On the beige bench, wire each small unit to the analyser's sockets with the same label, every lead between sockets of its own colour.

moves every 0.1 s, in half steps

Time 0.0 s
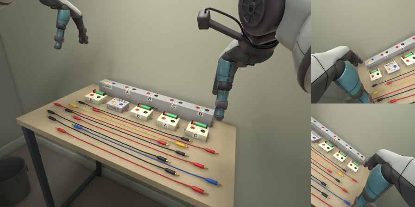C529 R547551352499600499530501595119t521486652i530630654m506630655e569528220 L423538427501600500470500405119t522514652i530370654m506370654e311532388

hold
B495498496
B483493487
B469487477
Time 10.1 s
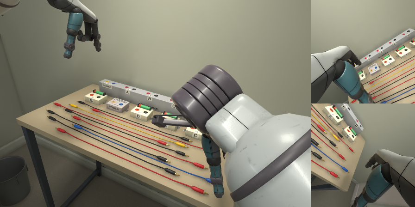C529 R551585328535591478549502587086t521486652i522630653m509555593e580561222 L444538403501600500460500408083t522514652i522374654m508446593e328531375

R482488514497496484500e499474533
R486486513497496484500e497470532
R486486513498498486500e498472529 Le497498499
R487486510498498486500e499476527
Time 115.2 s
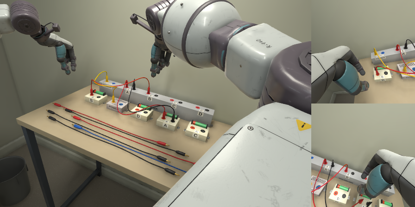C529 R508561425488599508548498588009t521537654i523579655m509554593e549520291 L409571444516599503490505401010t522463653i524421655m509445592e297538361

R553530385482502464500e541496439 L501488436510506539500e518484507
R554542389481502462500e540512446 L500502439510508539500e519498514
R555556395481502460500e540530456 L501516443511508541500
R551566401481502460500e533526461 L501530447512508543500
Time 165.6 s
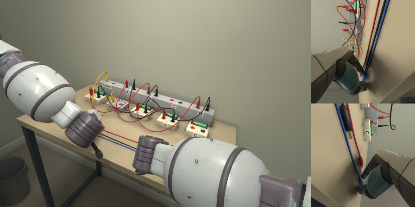C529 R556619346575561473542487590009t518538653i523579655m509555592e574544256 L432618399429561535466514407009t517462653i523420655m508445593e364533381

R499512498 L496516502
Rt504499501 Lt506501501
Rt505497501 Lt507502501i500502500
Rt506496502 Lt508502501
Rt505499501i500498500 Lt507500501
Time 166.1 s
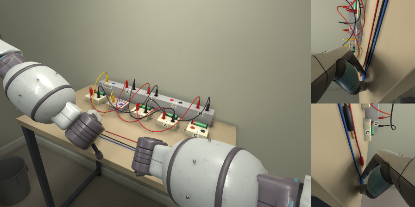C529 R556619346575560473542487590007t517540652i523579655m509555592e574544257 L432618399429561536466515407008t517461653i523420655m508445593e365532381

R503508503t504503501i500495500 L498516505t505496501i501505500
Ri501495500 L499516507i501506500
Rt504504501i501494500 Lt505495500i501507499
Rt504505500i501494500 Lt505493500i501508499
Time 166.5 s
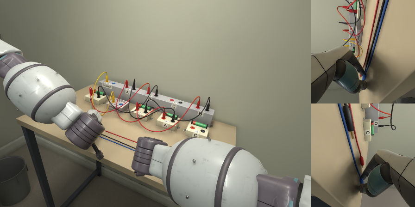C529 R556619346575560473542487590004t517541653i524575655m509555592e574544257 L432618399429561536466515407005t517459653i523422656m508445593e365532381

Rt504506500i501494500 Li501503499
R503510503t504507500i501492500 Lt504494500
Rt504501500i501494499 Lt504494500
R503508503t504507498i502490497m500500499 Lt504494500
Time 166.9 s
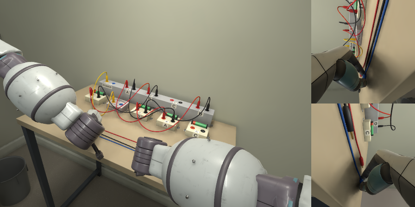C529 R556619346575560474542486590000t518545654i524572657m509555592e574544257 L432618399429561536466516407000t517454653i523422655m508445593e365532381

R503500503t505514495i503484493m500499496 L500508504t504494500i500502500
R499488503500500504500t506521493i504481492 L500496504494500496500t504494500
R492470508502500510500m500500496 L502476506492502491500t504495499i501506499
R484452513507500517500t504514496i502487495m500500496e502480480 L503456507491502484500t503487495i502514496m500500497e455474491
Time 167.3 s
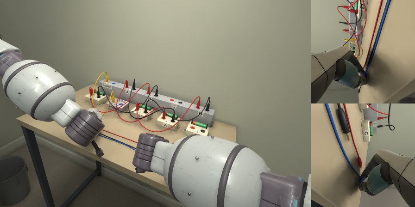C529 R556617347573563474543488590000t519545653i526569656m509554588e574543255 L433616400431564535466514407000t520450654i523422656m508445593e362532381

R475438522510500522500t503509497i499492497m500500496e502474480 L503438512490500478500t503485494i503517495m500501496
R466428532512498527500m500500496e498474486 L501428517488500473500t502490497i502511497
R458422549513498534500m500500496e496476495 L500424530483500466500t502490497i502511497m500500496
R448420562515500539500t504510497i502490496m500500496e493474505 L496422541481502460500m500500496
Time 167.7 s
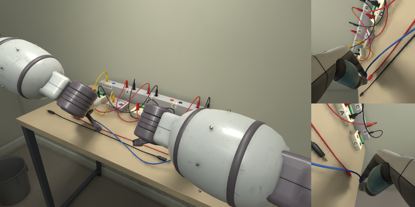C529 R548603354560578480544489589000t519545653i524571656m509554583e574538252 L434602403445578529468512406000t521450653i524424655m508446588e347526378

R440422572517500543500t503510497m500500496e490478517 L492420552481502456500m500500496
R434424579520500546500t503512497i502488496m500501497e487480525 L490424557480500454500t502487496i502513496m500500496
R434430583520498546500t503514496i502486496e488484527 L491430560478500455500t502485495i502514496m500500496
R433436586518498547500t503516495i502485495m500501499e486490537 L491436565481502456500t502483494i502516495m500500496
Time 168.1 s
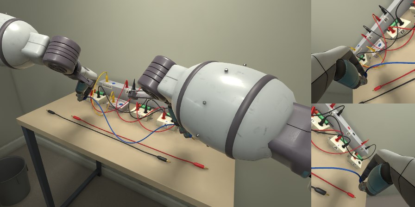C529 R534588371532594491547492588000t519545653i524571655m509555579e571533258 L434587414472595516470507405000t520449653i524425655m509446583e325527373

R432444589517498545500t503517494i503482493e485496541 L489442566481502456500t503482493i502518494m500500496
R431448591519500544500t503519494i503481493e482502549 L488446567480500454500t504480492i503520493m500499497
R429454592519500544500e482506549 L487452569481500456500
R427458593518498542500e481510552 L487458571482502458500m500499499
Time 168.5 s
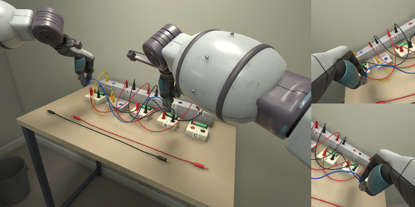C529 R517576390500600503549498587000t519545653i524570655m509556579e567533268 L433575427503600502471503404000t520449653i524425655m509445579e312533369

R427464593518498540500e477514558 L487464571482502458500t504481493
R426470596518500540500e476522561 L487466571482500460500
R425476598518500540500e474526561 L487474571483500462500
R423480599517500538500e468522566 L489478570483500462500t504483494i503517494
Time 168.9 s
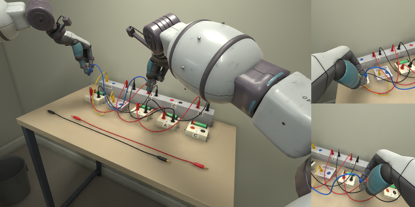C529 R500568411471595514548502588000t518546653i524570655m509556579e562536281 L431567441531595489470498405000t520449653i524425655m509444579e307539368

R424486596515500535500 L489484570484500463500t504482493i503519493
R423492595515500530500 L490490568486500467500t504481493i503520493
R432500584514500527500e464532562 L493498560491500474500
R443504570510500522500e466522552 L497502547493500479500t504480493
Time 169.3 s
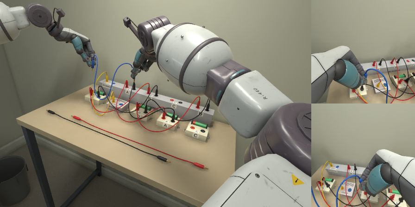C529 R483565430451584522547505588000t518546653i524570655m509556579e554541295 L430564455551583479469496405000t520449653i524425655m509444579e307546370

R461504550506502515500 L499500533494498485500
R473506534506502508500 L500502520496498491500t503486495i502513496
R487506516t505515495i503484494 L500498509t503490497i502509498
Rt504510497i502489496
